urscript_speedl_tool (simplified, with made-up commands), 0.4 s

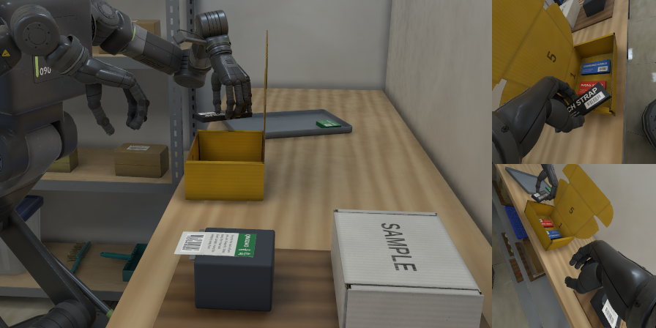R -225 279 1053, 14 99 9, 83 -17 53, 25, tips 15 27 125, 21 67 125, 4 67 125, -13 67 121, -27 69 109. L -51 352 1454, -6 100 2, -56 -5 83, 35, tips 16 -20 124, 21 -71 126, 4 -70 125, -13 -69 122, -28 -90 109. Base. Camera 1302, 0 32 95, 100 -1 0

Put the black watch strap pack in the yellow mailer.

right: speedl(in_tool([-0.003, -0.002, 0.001, 0.00, 0.00, 0.00]), a=5)
right: rq_move(187)
right: set_thumb([0.000, 0.000, 0.000])
right: set_index([0.000, 0.000, 0.000])
right: set_middle([0.000, 0.000, 0.000])
right: set_ring([0.000, 0.000, 0.000])
right: set_little([0.000, 0.000, 0.000])
left: speedl(in_tool([0.138, -0.220, 0.024, 0.08, -0.08, -0.13]), a=5)
left: rq_move(200)
left: set_thumb([-0.003, 0.002, 0.000])
left: set_index([0.000, 0.000, 0.000])
left: set_middle([0.000, 0.000, 0.000])
left: set_ring([0.000, 0.000, 0.000])
left: set_little([0.000, 0.000, 0.000])
set_base([0.000, 0.000, 0.000])
